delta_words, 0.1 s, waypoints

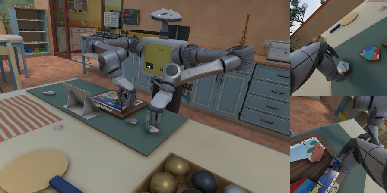R -65 388 836, -8 100 2, 94 8 -32, 15, tips 15 28 135, 17 72 136, 7 47 73, -11 45 65. L 67 399 677, -1 100 -1, 46 2 89, 43, tips 12 -10 134, 16 -92 135, 7 -47 80, -11 -43 71. Base. Camera 444, 3 37 93, 100 -8 0

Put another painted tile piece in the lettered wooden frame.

R left 2 down 2 away 2 tipaway 0 close 14t498505499i500495499m500500500r500500500 L down 5 away 1 tipaway 0 open 1t500500500i500500500m500500501r500500501 B500500500
